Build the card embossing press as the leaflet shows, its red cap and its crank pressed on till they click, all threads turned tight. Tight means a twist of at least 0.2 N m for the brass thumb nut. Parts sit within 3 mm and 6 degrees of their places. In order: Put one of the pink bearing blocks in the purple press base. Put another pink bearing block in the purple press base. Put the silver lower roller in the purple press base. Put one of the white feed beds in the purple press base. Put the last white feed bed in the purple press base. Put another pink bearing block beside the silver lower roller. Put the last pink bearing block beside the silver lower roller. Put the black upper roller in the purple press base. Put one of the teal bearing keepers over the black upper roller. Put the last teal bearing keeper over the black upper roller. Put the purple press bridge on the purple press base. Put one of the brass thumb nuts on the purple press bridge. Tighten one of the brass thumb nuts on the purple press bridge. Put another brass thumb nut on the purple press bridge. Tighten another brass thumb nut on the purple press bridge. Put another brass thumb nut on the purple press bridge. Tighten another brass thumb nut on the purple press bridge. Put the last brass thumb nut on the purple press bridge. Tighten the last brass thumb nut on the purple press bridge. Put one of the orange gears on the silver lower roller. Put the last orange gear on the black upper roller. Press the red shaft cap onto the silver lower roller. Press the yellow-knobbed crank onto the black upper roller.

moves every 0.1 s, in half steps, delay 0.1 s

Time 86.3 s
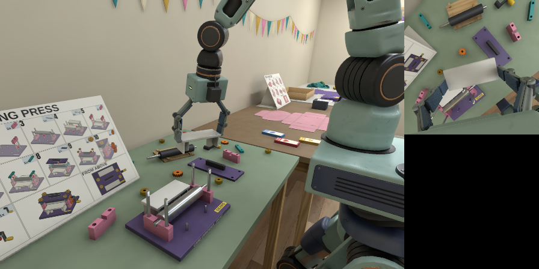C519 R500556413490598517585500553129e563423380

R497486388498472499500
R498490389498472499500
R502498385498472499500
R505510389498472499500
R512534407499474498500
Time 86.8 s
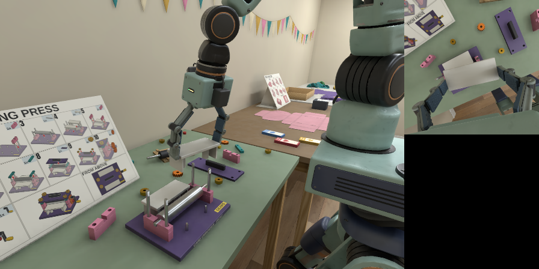C519 R499554380486598513566500575129e570422374

R517556430499476498500
R516558463496482499500
R510544486496486499500
R504522501
R499506502
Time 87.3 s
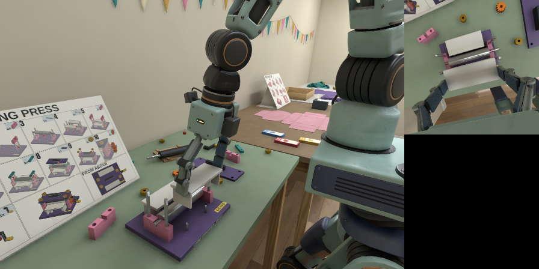C519 R502566370486599509554500584129e563424369

hold
hold
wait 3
R500514500
R500530500
R498546499
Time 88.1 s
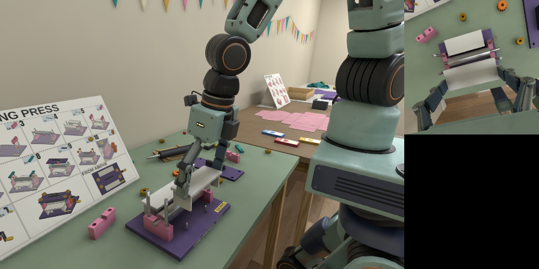C519 R502568370486599509554500584129e562425368

R498556499
R498552499
R500542500
R500534500
R500532500
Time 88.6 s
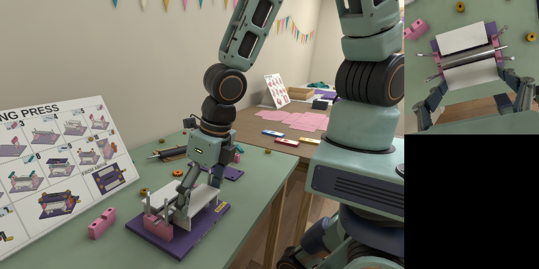C519 R502581370486599509554500584129e550431364

R500524500
R500516500
hold
hold
R500504500502500501510
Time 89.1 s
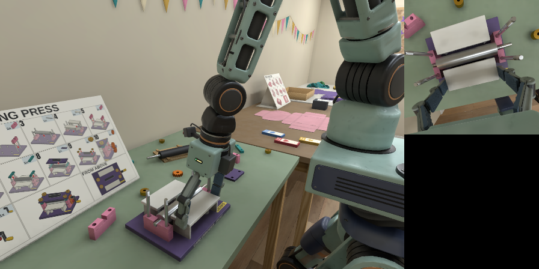C519 R502585370486599509554500584129e546435362

hold
R500502500500500500500
hold
hold
hold
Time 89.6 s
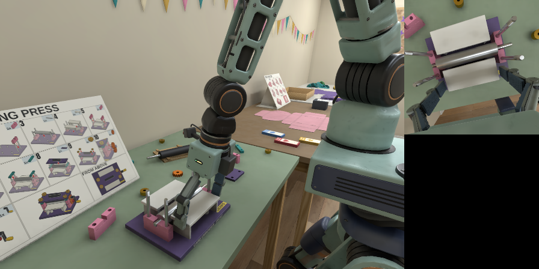C519 R502586370486598510554500584138e546435361

R500488500
R500474500
R500452500
R500432500
R502414501
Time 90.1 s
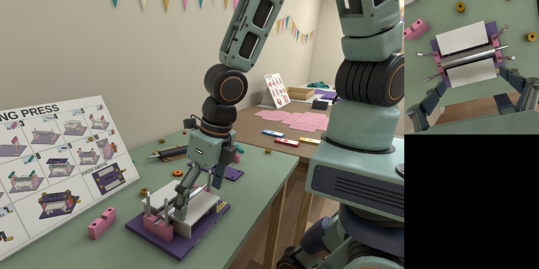C519 R502578370485598510554500584138e550432363

R498408501500502500460
R484420499499514498460
R465438498499526496460
R449460497497534495460
R437472495497538495460
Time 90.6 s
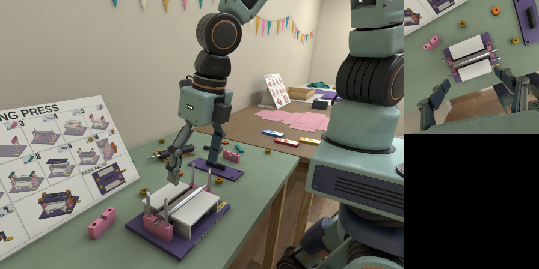C519 R497558369488599510564500576114e565424370

R435484495497538497460
R431492494495538496460
R430500495494538498460
R430506495496538499473e446536473
R435512495496538499500e446540473
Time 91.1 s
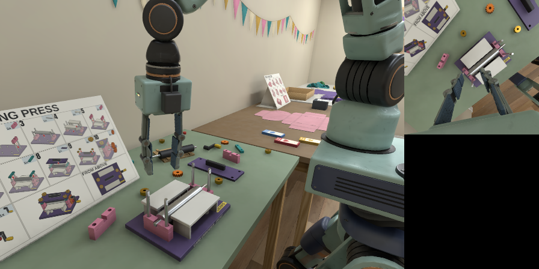C519 R479555368495599510587500548041e553430365

R435518493494536498500
R436524497494536500500
R437530495494538500500
R441536495496538501500
R445542494496538501500
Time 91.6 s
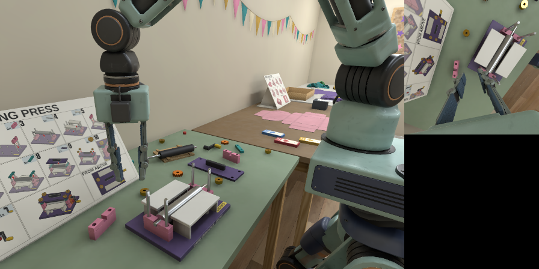C519 R462561367500600506599499515036e537442360

R451546496494538500500
R453550496493538502500
R459548496495534503500
R468542496497528503500
R478530497498520501500
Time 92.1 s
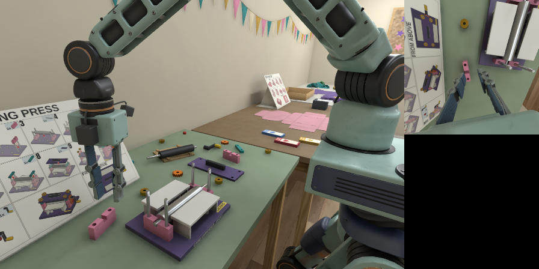C519 R449575366501600501598499479036e523458358

R488518498498512501500
R496508499499506502500
R498502499499502502500
R500500500
hold
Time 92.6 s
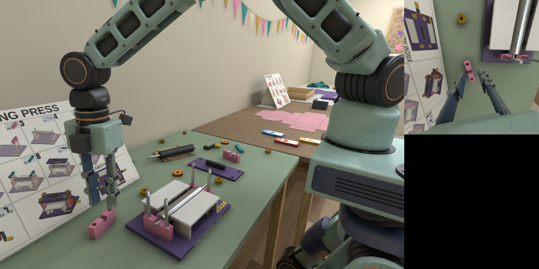C519 R447577366500600500596500473036e521460358

hold
R498506499
R496514501
R492520500
R490522499
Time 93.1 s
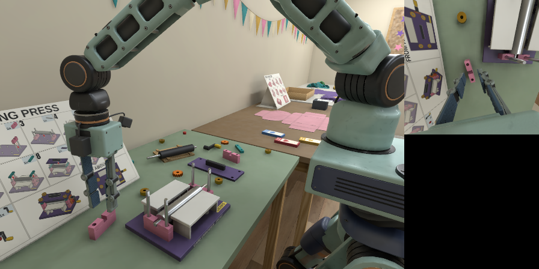C519 R446579366500600500596500473036e521461358

R492532498
R496542499
R498538499
R500528500500500500464
R500516500
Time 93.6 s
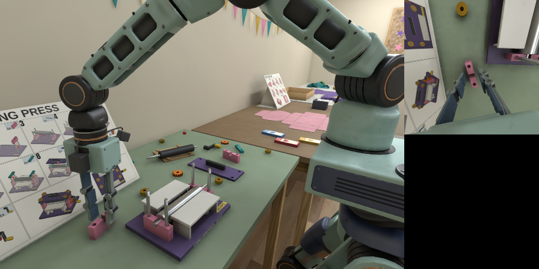C519 R445588366500600500596500473036e517467358

R500508500
hold
hold
hold
hold
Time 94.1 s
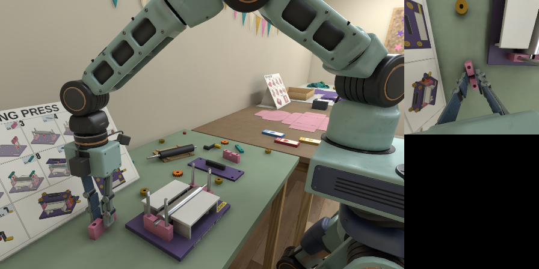C519 R445590366500600500596500473015e517469358

hold
hold
R500486500
R502470501
R510454507500490500500
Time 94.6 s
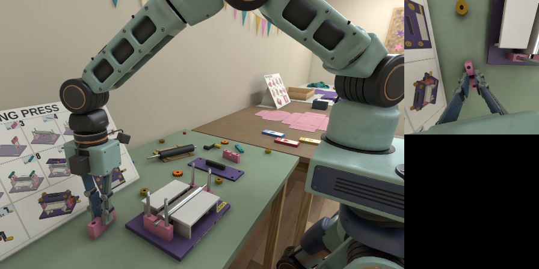C519 R445588366500600500596500473015e517468358

R522446517500480500500
R535446529500470500500
R543452536500464500500
R549456538500462500500
R550460534501462498500
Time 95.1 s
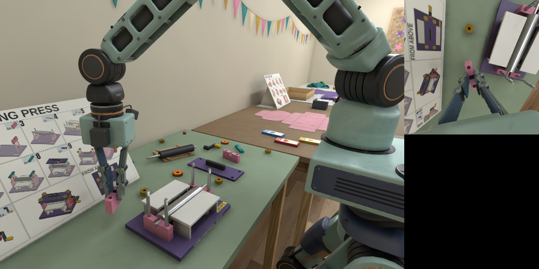C519 R453575372499600500600501497015e524455362

R554462535501462498500
R556464536501462498500
R557466534501462498500
R559470533501462498500
R564474530500462500500
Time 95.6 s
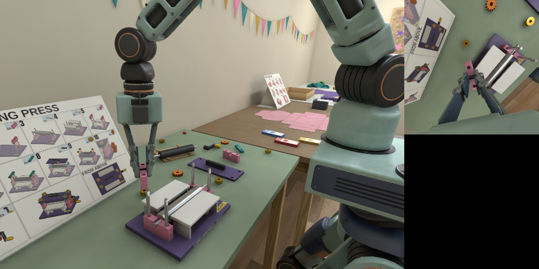C519 R470564382500600500593500536015e538438372

R565476528500462500500
R565478528501462498500
R565480528502462499500
R568480529501462498500
R567482529501462498500
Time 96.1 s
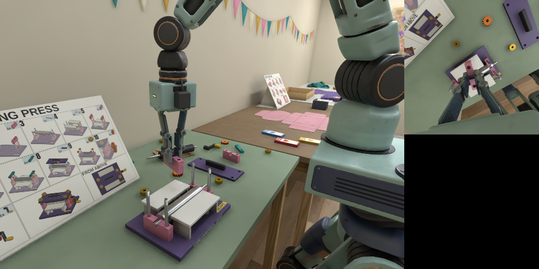C519 R486559389499600500577500564015e550430377

R563488526501464498500
R558492522501468498500
R542498519500476500500
R526502512500484500500
R513502506
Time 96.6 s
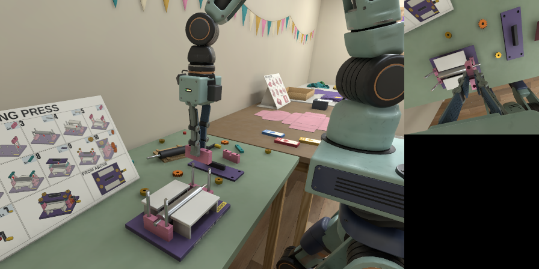C519 R501556395499600500554501584015e563424383

hold
R500500500
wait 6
R500502500
hold
R502506499
